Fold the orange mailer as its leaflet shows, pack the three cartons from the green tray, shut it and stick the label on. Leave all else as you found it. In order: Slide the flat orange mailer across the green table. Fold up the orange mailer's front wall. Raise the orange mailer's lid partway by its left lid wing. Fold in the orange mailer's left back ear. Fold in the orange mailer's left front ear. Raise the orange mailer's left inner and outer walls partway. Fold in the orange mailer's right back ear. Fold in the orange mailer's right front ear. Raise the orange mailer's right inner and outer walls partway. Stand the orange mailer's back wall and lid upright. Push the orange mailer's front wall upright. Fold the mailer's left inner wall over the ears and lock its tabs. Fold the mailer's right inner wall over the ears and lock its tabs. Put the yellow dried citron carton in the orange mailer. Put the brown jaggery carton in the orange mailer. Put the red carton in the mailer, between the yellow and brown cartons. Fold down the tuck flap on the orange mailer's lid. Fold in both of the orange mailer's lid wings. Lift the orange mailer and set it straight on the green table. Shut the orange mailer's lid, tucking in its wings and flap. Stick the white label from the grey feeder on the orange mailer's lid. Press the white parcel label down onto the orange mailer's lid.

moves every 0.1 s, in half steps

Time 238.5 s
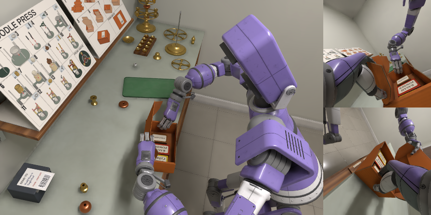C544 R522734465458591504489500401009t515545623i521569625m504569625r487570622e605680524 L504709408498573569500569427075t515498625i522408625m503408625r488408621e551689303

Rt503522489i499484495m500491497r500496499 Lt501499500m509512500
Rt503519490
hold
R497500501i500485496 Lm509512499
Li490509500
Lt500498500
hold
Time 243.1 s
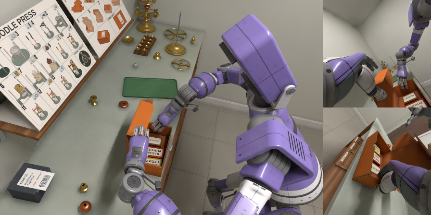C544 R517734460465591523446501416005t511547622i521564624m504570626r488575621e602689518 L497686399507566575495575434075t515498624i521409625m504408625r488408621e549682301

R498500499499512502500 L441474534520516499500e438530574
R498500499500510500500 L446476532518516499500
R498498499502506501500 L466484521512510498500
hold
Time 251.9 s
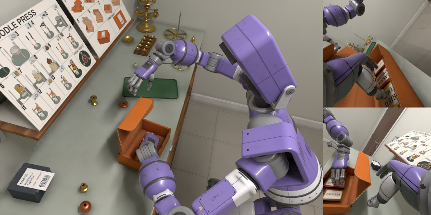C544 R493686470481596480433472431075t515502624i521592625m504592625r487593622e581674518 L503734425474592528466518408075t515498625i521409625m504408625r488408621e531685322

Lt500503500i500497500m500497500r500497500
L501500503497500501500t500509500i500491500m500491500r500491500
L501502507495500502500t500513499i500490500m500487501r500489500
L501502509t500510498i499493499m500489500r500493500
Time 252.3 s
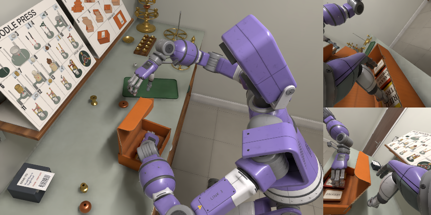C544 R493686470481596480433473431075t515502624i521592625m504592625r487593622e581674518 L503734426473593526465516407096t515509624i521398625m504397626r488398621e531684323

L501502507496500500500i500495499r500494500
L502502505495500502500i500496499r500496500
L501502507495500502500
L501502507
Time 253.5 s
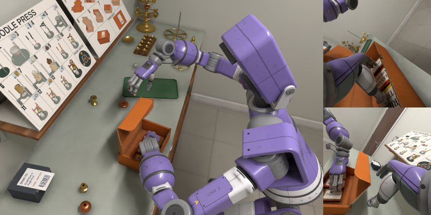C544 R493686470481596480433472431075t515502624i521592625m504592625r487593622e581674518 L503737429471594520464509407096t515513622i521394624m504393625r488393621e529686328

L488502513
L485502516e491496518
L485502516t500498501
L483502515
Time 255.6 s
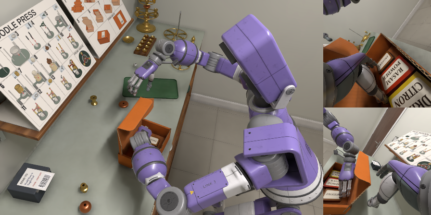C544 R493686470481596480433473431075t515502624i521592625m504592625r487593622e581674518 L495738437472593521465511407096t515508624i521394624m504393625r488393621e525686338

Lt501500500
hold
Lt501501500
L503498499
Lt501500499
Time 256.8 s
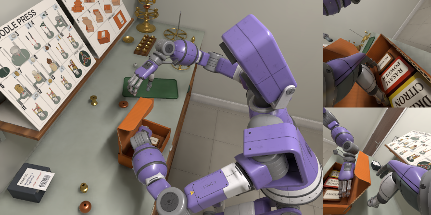C544 R493686470481596480433473431075t515502624i521592625m504592625r487593622e581674518 L495738437472593522465511407096t515513623i521394624m504393625r488393621e525686337

R540498512499508502500t500502500i500498500m500498500r500499500 L503488499t500492502i500502501m500503500r500503500
R582494522499514502500t500508500i500492500m500492500r500493500 L507476494499498502500t500487501i500508501m500508500r500508500
R598494524499516504500t500512500i500488500m500488500r500489500 L521466480499498508500t499485501i500511501m500512500r500512500
R596500519499514502500t500512500i500488500m500488500r500489500 L533464466497496512500t499488500i500512500m500512500r500512500
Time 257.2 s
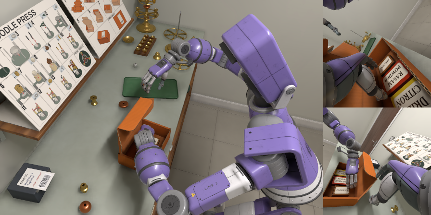C544 R509685474477596482427470438056t515511624i521582625m504582625r488584622e598671525 L498732434468592521465509407079t515498624i521404625m504404625r488404621e525684334

R583524503508506501500t500511500i500488500m500488500r500488500 L534466458499494513500t500488500i500512500m500512500r500512500
R570550487519498501500t500510500i500490500m500493500r500488500 L527468455499496513500t500488500i500512500m500512500r500512500
R555570475526492500500t500508500i500495500m500495500r500494500 L514472450498496510500t500488500i500512500m500512500r500512500
R539576468528486500500t500502500i500497500m500496500r500496500 L498476445497496507500t500490500i500512500m500512500r500512500
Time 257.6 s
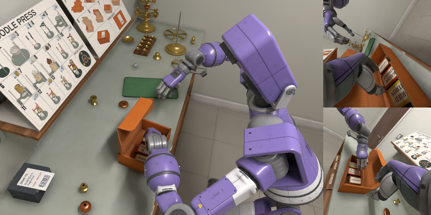C544 R523697471476597496429479433034t515522624i521571625m504572625r488572622e614665529 L502725423459589518468505405049t515483625i521420625m504419625r488420622e529681322

R521574465528482505500m500499500 L486480443497498507500t500491500i500512500m500512500r500512500
R508570464529482508500t501504499i500496499m500498499 L480482442498498506500t500499500i500502500m500501500r500505500e517468453
R493560465528482511500t500502500i500499500m500499500 L480484442498498506500t501488497i500507498m500503499r500504500e518466455
R484556465527482513500t500503500i500499500 L480486442498498506500t500498500i500503500m500504500
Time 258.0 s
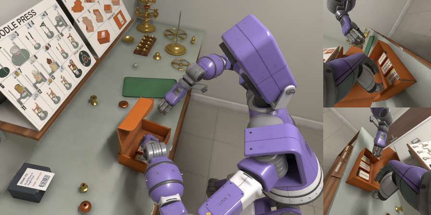C544 R524711464469594512440491421030t515524624i521569625m504570625r488571622e609673526 L498721410454587516470502405030t515473623i521430624m504426625r488429622e533674312

R479554468526480515500t500499500i500502500e463546479 L484502455499498504500t500494499i500505500m500504500
R478556469526480515500i500501500 L489522468499498504500t500504501i500499501m500501500
R484560476519486512500t500499500 L494536483m500501500
R492566484512492507500 L498544495
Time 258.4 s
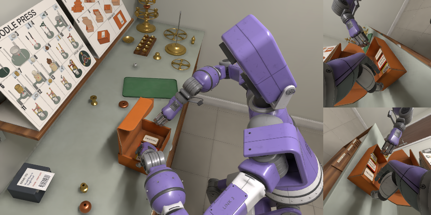C544 R519724459458588523451499413031t515524624i521570625m504570625r488571622e603684522 L496726404452586515471500404031t515476624i521430625m504430625r488430622e537673307

R496568494507496503500 L499548502
R498566499502498501500 L500544500
R500540500 L502526501
L502508501
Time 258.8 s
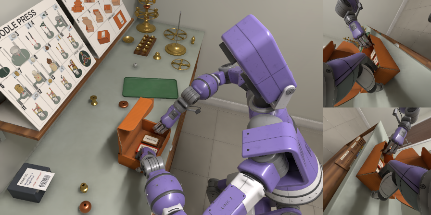C544 R519735458457587524452500412031t515524624i521570625m504570625r488571622e604689519 L496734404452586515471500404031t515476624i521430625m504430625r488430622e538677308

hold
R500500500t500502500i500498500m500497500r500496500 Lt500498500i500503500m500502500r500503500
Rt500504500i500496500m500495500r500494500 Lt500495500i500505500m500505500r500505500
Rt500504500i500496500m500495500r500494500 Li500506500r500505500
Rt500504500i500496500m500495500r500494500 Lt500496500i500506500m500505500r500505500
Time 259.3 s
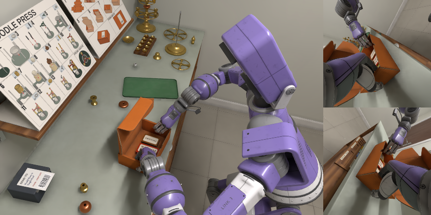C544 R519735458457587524452500412024t515527624i521566625m504566626r487566622e604689519 L496734404452586515471500404023t515472624i521435626m504434625r488434622e538677308

Rt500504500i500496500m500497500r500499499 Lt500496500i500506500m500505500r500505500
Rt500504500i500496500m500501500 Lt500496500i500506500m500505500r500505500
Rt500504500i500495500 Lt500496500i500506500m500505500r500505500
Rt500504500i500495500 Lt499496500i500506500m500501500r500499500
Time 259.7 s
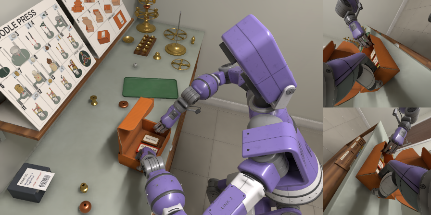C544 R519735458457587524452500412017t515532624i521562626m504565626r487565621e604689519 L496734404452586515471500404012t516468624i521441626m504440626r488439622e538677308

Rt500504500i500501500 Lt499496500i500501499m500499500
Rt500504500i500501499 Lt500496500i500500499r500499499
Rt500504500 Lt500496500
Rt500503500 Lt500495500
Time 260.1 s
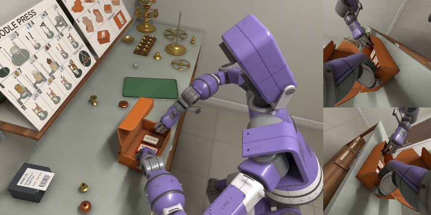C544 R519735458457587524452500412013t515537624i521563625m504565626r487565621e604689519 L496734404452586515471500404009t515463624i521441626m504438626r488438621e538677308

Rt500503500 Lt500496498i499505498m500502499
Rt499503500i500501500 Lt502485494i499511496m500506498r500502500
Rt499503500 Lt503475488i499517493m501509496r500503499
Rt500504500 Lt504472486i499518492m501509496r500504499
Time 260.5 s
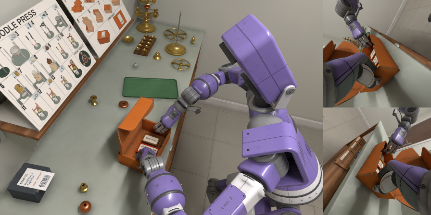C544 R519735458457587524452500412009t515540625i521564625m504565626r487565621e604689519 L496734404452586515471500404004t515461623i521442625m505440625r487438621e538677308

Rt501504498i500498499m500498499 L500500500t504473487r500504499
Rt502515494i500491498m500494498r500498500 Li499517493
Rt503525488i499486496m500491497r500497499 Lr501504499
Rt503527486i499485495m500491497r500496499
Rr501495499
Rr501496499
hold
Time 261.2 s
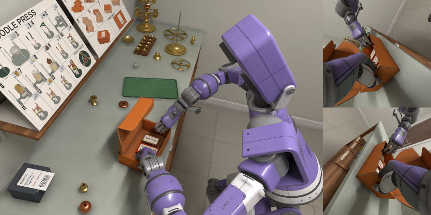C544 R519735458457587524452500412004t515543623i521561625m504563625r487564621e604689519 L496734404452586515471500404004t515461624i523443625m505441625r488439621e538677308

Rr500496499
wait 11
R494488504493498491500t504527486i499485494r500495498 L500482504493496491500t504472486i497517492r500505498
R489476511486494481500 L499462508484494481500
R484472517481494477500t504528485i499484494m501491496 L497452512481492477500t504471485i498518492
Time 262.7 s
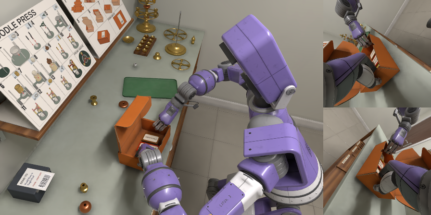C544 R518732460464592517455499411004t515543623i520561624m504563625r487564621e602686520 L496729405460591507473496404004t515461624i519443625m505441625r488439621e535675310

R482474517482494475500 L495454513482492475500
R480474518480494475500 L492452514481490473500
R479476515480494475500 L490456513482490475500
R476476516483494474500 L488458514482492475500
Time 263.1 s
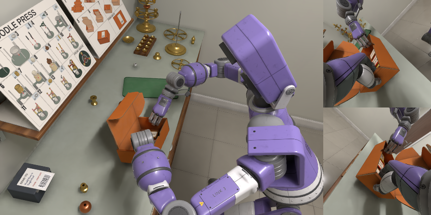C544 R514727463483598501459494409004t515543623i520561625m505563625r487564621e595682521 L495720407478597491478487403004t514461623i519443625m505441625r488439621e527671320

R476478516483494474500 L485460516483492474500
R477482514482494475500 L483464515484490476500
R478484513486494477500 L481470514485492479500
R480486513487498478500 L479474515487496480500
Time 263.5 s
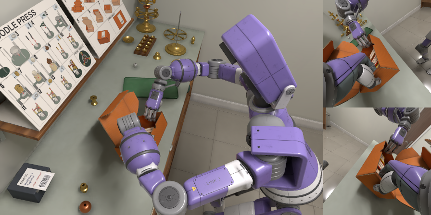C544 R510723465502599489463490408004t515543623i520561625m505563625r487564621e586682517 L492712410497598479479479405004t514461623i519443625m505441625r488439621e520667331

R480488511489502480500 L476478516489498480500
R482492512490502483500 L475482514488498482500
R483492510492502484500 L478484513489498485500e483478552
R485494509493502486500 L480486511492500488500
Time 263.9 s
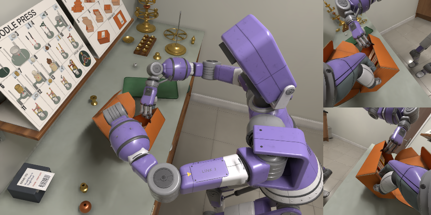C544 R506721467515597480461488409004t514543623i520561625m505563625r487564621e578682513 L488709413511595471477474406004t514461623i519443625m505441625r488439621e515663344

R488494508494502489500 L483486510493500491500
R491498507495500491500 L485492509492498493500
R491498505497500492500 L488494508494498493500
L494494504497500497500
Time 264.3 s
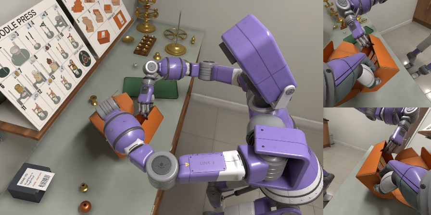C544 R504720469521595477460487409004t514543623i520561625m505563625r487565621e574682511 L485707415517593467475472407004t514461623i519443625m505441625r488439621e514661352

hold
hold
L500500500
L501502498501500503500
